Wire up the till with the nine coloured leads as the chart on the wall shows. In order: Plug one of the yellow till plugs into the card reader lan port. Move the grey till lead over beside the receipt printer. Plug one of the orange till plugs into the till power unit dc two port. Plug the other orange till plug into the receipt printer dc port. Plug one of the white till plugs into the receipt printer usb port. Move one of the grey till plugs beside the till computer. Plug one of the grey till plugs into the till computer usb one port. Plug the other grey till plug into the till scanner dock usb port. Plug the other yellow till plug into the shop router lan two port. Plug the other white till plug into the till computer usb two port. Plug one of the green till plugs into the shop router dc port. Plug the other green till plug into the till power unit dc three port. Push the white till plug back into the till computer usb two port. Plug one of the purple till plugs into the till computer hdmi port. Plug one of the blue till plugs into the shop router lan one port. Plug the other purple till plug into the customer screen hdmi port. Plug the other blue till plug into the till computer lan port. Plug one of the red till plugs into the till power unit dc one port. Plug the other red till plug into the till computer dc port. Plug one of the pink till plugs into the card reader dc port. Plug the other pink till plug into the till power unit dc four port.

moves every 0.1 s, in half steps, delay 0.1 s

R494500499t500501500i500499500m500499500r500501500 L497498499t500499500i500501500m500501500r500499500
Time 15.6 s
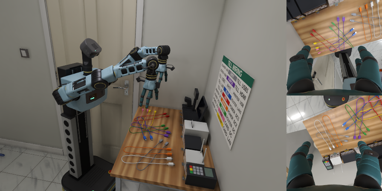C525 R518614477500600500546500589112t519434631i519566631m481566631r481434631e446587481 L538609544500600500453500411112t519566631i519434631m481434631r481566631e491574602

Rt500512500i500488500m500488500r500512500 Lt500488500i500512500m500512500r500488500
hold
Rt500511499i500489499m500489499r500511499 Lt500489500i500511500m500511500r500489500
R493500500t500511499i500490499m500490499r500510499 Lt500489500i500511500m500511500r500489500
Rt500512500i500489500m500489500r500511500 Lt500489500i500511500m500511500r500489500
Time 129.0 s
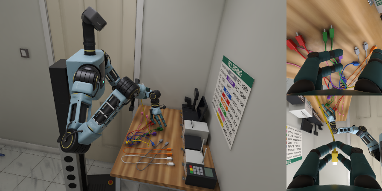C525 R508596449530551581407499536000t519501629i519509632m481514631r481488631e439623391 L537682529510597480539478411064t518592615i519512613m481513611r481592615e464633574

R555604442457570522500 L512466562513592505500
R556604444459570526500 L510476564514594503500
R554606448463568528500 L509482562514594500500i500500499
R556610454467566530500 L509484562513594498500
R556614461471560532500 L509484562514594495500
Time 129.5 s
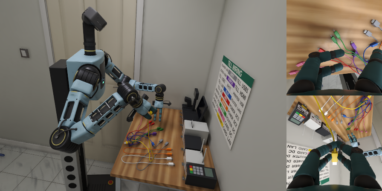C525 R520619437548576544434499575000t519501629i519509632m481514631r481488631e434618387 L540677541497599488475488404063t518592615i519513611m481513611r481592615e472625580

R556616468474556533500 L509484562514594495500
R557618473478554535500 L508486565513594494500
R557620473479552536500e588464483 L506486561512592492500
R556620471482552537500e594492506 L506488554509582492500
R556620468485552537500e592526531 L504490544507566493500
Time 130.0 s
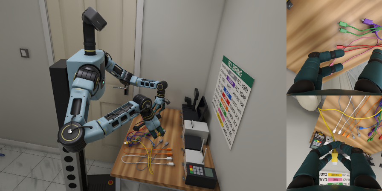C525 R532644430537592515466498594000t519501629i519509632m481514631r481488631e448610382 L542674554498600499421498439063t518592615i519513611m481513611r481592615e473619587

R557620470487550538500e588548553 L502492528504542495500
R559620473492550537500 L499496516
R559620476495548538500
R560620478496546537500
R563618478497540531500
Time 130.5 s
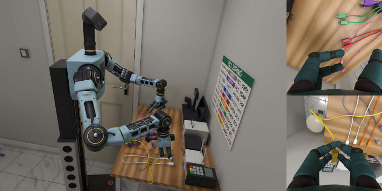C525 R543670424512599501500499600000t519501629i519509632m481514631r481488631e465620395 L542673557500600500411500454063t518592615i519513611m481513611r481592615e473618590

R567614480500532524500
R561596487499520516500
R553574492
R535544495
hold
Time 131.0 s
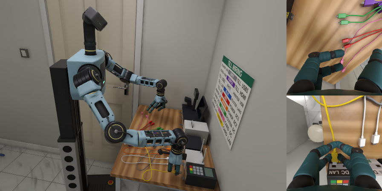C525 R555690421499600501515499599000t519501629i519509632m481514631r481488631e480622410 L543673557500600500411500454063t518592615i519513611m481513611r481592615e473618590

hold
L497498499
hold
hold
hold
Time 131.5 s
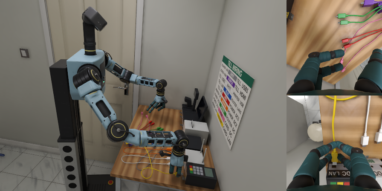C525 R556690420500600500515500599000t519501629i519509632m481514631r481488631e480622411 L542673557500600500411500454063t518592615i519513611m481513611r481592615e473618590

hold
hold
hold
hold
hold
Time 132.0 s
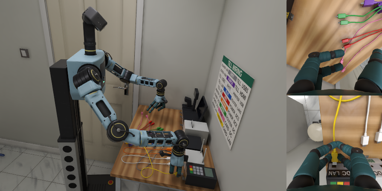C525 R556690420500600500515500599000t519501629i519509632m481514631r481488631e480622410 L542673557500600500411500454063t518592615i519513611m481513611r481592615e473618590

hold
hold
hold
hold
hold
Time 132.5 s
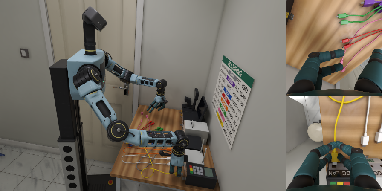C525 R556690420500600500515500599000t519501629i519509632m481514631r481488631e480622411 L542673557500600500411500454063t518592615i519513611m481513611r481592615e473618590

hold
R497498502
R492498503 B502499500
R485498503 B505499500
R480500502 B509498500
R475500505 B511497500
R470500506 B513496500
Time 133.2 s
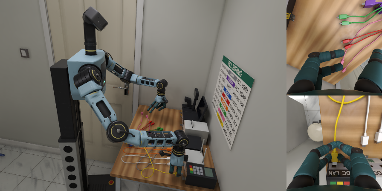C525 R556690420500600500515500599000t519501629i519509632m481514631r481488631e481623408 L545673557500600500411500454063t518592615i519513611m481513611r481592615e476618590

R467500506 B513496500
R466498504 B512497500
R467498506 B510497500
R473496507 B508498500
R481498504 B505499500
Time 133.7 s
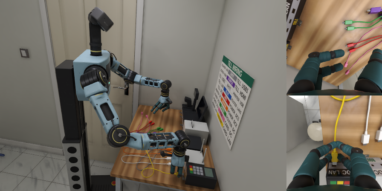C525 R557690420500600500515500599000t519501629i519509632m481514631r481488631e482624404 L552673556500600500411500454063t518592615i519513611m481513611r481592615e482618589

hold
R494498502
hold
hold
hold
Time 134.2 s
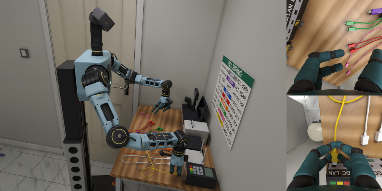C525 R556690421500600500515500599000t519501629i519509632m481514631r481488631e482624403 L552673556500600500411500454063t518592615i519513611m481513611r481592615e483618589

R503500498500500507500
R508498497502498513500
R511498495502498520500
R511498495503498522500
R509496496
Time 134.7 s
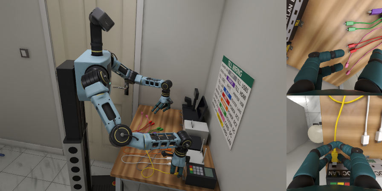C525 R557690420492600501514500599000t519501629i519509632m481514631r481488631e488623407 L552673556500600500411500454063t518592615i519513611m481513611r481592615e483618588

R506496498
R503496501
Rt499522485i500460469m500462474r500538473
Rt499523484i500459468m500461473r500539472
Rt500524483i500458465m500460471r500540470
